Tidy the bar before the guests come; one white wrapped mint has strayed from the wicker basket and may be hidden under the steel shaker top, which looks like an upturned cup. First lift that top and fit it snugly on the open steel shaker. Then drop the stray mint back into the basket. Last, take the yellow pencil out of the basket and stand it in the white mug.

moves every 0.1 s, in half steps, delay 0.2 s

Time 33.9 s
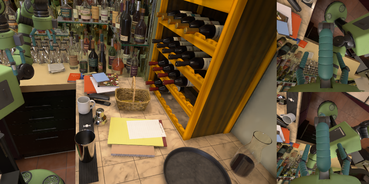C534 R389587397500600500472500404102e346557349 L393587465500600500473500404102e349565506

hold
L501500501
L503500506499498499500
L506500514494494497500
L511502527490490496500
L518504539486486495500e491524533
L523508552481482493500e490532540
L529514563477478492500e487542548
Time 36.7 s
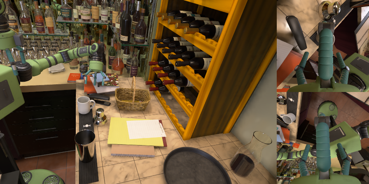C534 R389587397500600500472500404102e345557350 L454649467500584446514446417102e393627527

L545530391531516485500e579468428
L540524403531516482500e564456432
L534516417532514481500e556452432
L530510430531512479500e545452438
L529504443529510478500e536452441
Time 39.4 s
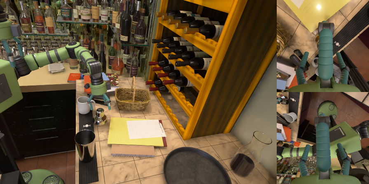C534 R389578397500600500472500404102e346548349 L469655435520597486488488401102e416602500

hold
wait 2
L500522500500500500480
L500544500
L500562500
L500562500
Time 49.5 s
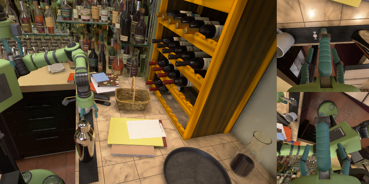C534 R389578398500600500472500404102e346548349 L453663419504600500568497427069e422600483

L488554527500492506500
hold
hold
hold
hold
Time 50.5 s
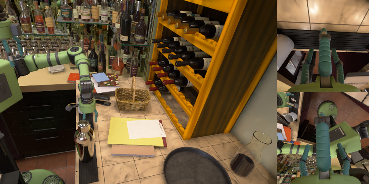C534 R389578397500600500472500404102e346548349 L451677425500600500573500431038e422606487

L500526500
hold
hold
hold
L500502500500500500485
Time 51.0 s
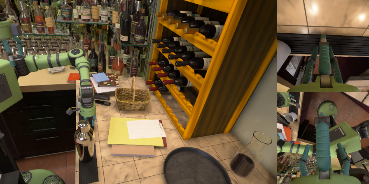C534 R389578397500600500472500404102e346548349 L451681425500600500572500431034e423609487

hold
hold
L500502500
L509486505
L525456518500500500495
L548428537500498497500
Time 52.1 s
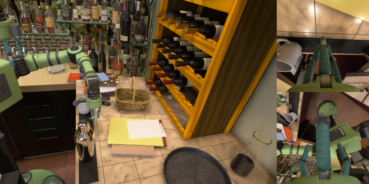C534 R389578397500600500472500404102e346548349 L462667434502600500574499432023e420603491

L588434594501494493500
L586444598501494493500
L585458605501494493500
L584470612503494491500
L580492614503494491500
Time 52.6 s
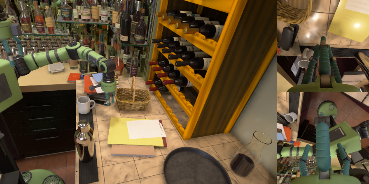C534 R389578397500600500472500404102e346548349 L480653453506600500576496435024e419600492

L577520614501494490500
L565556597503496491500
L547592572
L530612544
L515618522
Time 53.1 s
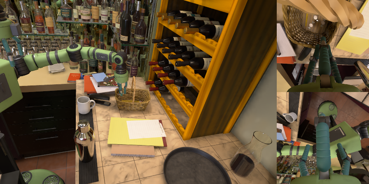C534 R389578397500600500472500404102e346548349 L496657477511599501578492438022e421606489

L506604508
L501586501499500499500
L500560500
L500534500
L500514500
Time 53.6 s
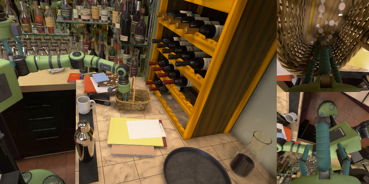C534 R389578397500600500472500404102e346548349 L498676479512599502578492438022e423616489

hold
hold
hold
L500500500500500500510
L500500500500500500506
hold
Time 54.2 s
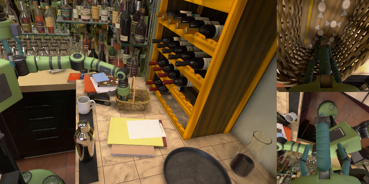C534 R389578397500600500472500404102e346548349 L498679479512599501578491438022e422616490

hold
L500494511501492501500
L502484532501476501500
L503478555504462501500
L504484572504456501500
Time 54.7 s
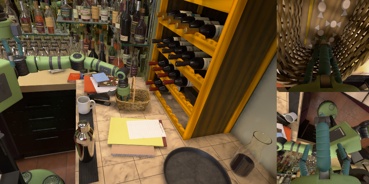C534 R389578397500600500472500404102e346548349 L498679480512599502579491439028e423616489

L502492565504464501500
L501500542501478501500
L502502518501490501500
hold
hold
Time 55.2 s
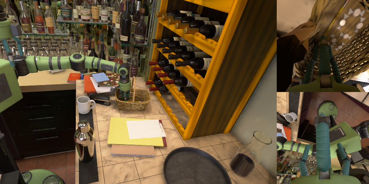C534 R389578398500600500472500404102e346548349 L499677492510599506591493460028e423617487

hold
L497510506500500500490
L496520510500500503500
L496530510
L499530504
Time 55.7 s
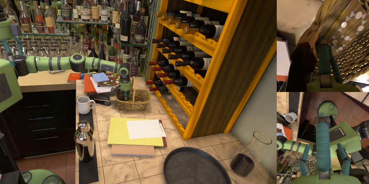C534 R389578397500600500472500404102e346548349 L499677492510599507592494460019e424617486

L499524501
hold
hold
hold
hold
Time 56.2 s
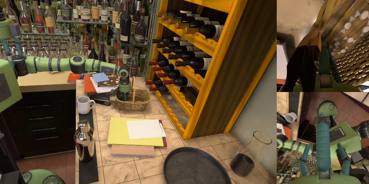C534 R388578397500600501472501404102e346548349 L498680492509599507592494460018e424619485

hold
hold
L500506500
L500502494
L501502490
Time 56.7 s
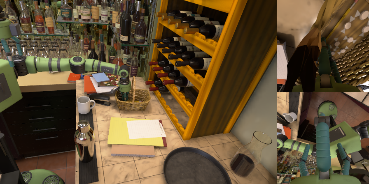C534 R388578397500600501472501404102e346548349 L498680492509599507592495460018e424619485

L501500487
L501496487
L500490492
L503486503
L502486513499500499500
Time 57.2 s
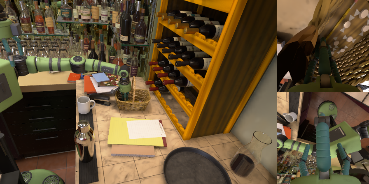C534 R389578397500600500472500404102e346548349 L498680491508599507592495460018e424619485

L502490513
hold
hold
hold
hold
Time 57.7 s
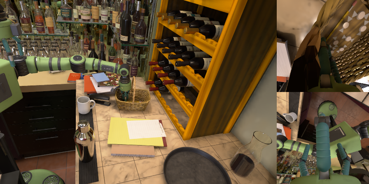C534 R389578398500600500472500404102e346548349 L499678493509599506592494460018e424618485

hold
L500510500
L500518500
L500524500
L501522499501500499500
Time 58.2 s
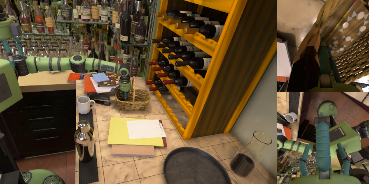C534 R389578397500600500472500404102e346548349 L499679492509599506592494460018e424618485

L501514499
L500508500
hold
hold
hold
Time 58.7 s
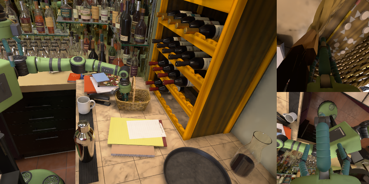C534 R389578397500600500472500404102e346548349 L499682492510599507592494460018e424619486

L499502501499500501491
hold
hold
hold
L501486496
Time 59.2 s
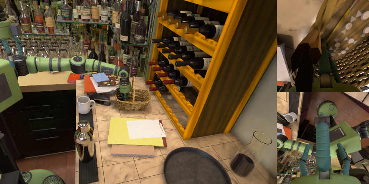C534 R389578397500600500472500404102e346548349 L499682492509599506592494460012e424620486

L500460489500500500496
L499424480
L496396472
L491378466
L481370462
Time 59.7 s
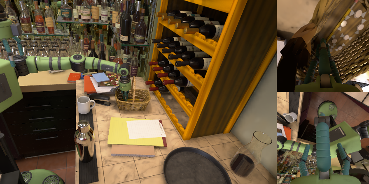C534 R389578397500600500472500404102e346548349 L499672490509599506592494460012e423614487

L463374457500498506500e482426513
L443384452495494514500
L422402449489490526500
L402420446483484533500
L387436445480482539500
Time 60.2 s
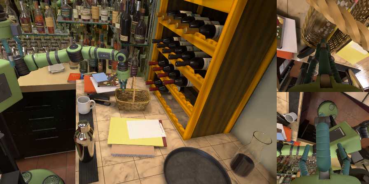C534 R389578397500600500472500404102e346548349 L491648481504600504593498463012e420601489

L377448447480480542500
L375454448480480542500
L375456451481480543500e472488545
L377458453479480543500e472486545
L380458453479480543500e469488545
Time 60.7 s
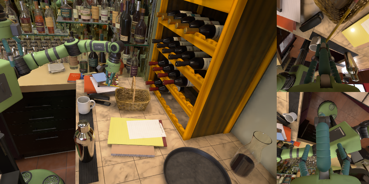C534 R389578397500600500472500404102e346548349 L465635469475596489595521475012e415596498

L381462454479480543500
L381464454479480543500
L380470455480480544500
L380476455479480543500
L393490459479480543500
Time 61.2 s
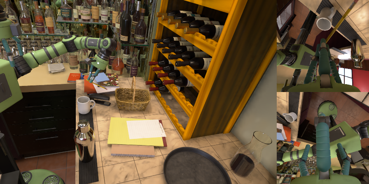C534 R389578397500600500472500404102e346548349 L443628461454585473589543483012e408596508

L418508464479478543500
L450530472479478543500
L481550477479478543500
L505568483479478543500
L521580487480480542500e517546494
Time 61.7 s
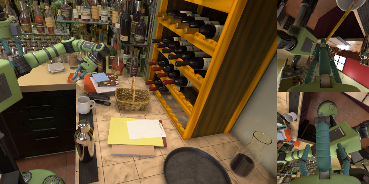C534 R388578397500600500472500404102e346548349 L426630454437563455575565487012e404604516

L525586491481480540500e519542488
L527588492483482536500e525550482
L522580494484482532500
L520566497487486526500
L513546498492490517500
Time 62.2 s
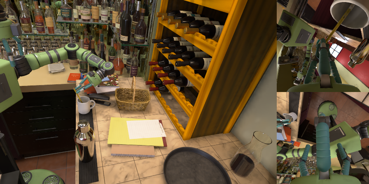C534 R389578397500600500472500404102e346548349 L431647452430537439556582486012e408614514

L508526500496494510500
hold
hold
hold
hold
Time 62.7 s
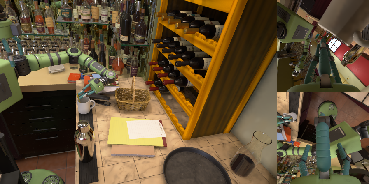C534 R388578397500600500472500404102e346548349 L433653452431529434549586485012e409618512

L500502500500500500524
hold
hold
hold
L502496504
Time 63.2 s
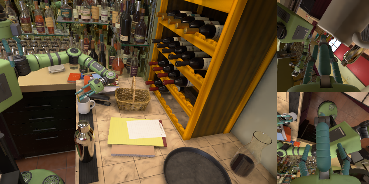C534 R389578397500600500472500404102e346548349 L433653452431529434549586485036e409618513

L516480518
L532458536500496500500
L536424534500486500500
L529398527500476500500
L517378514500468500500
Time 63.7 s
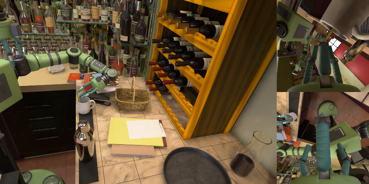C534 R389578397500600500472500404102e346548349 L437646456433529431550586487036e409617512

L510372507500466500500
L507372504500466500500e452464540
L507382504500468500500
L507416504500476500500
hold
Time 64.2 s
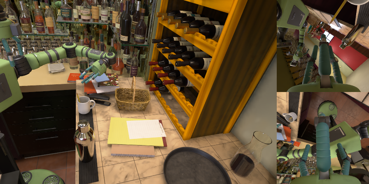C534 R388578397500600500472500404102e346548349 L439622458450530419552585499036e401610520

L503486500
hold
hold
hold
hold
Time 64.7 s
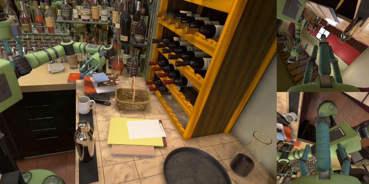C534 R389578397500600500472500404102e346548349 L440617458454529416552586502036e399608522

hold
hold
hold
hold
hold
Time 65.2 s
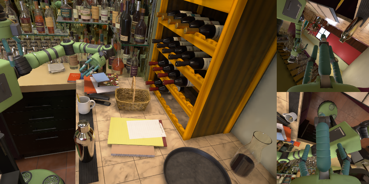C534 R389578397500600500472500404102e346548349 L440617458454529416552586502036e399608522

hold
hold
hold
hold
hold
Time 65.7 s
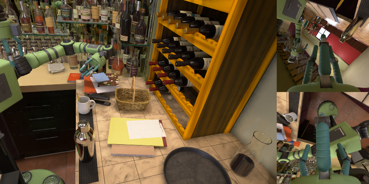C534 R389578397500600500472500404102e346548349 L440617458454529416552586502036e399608522

done
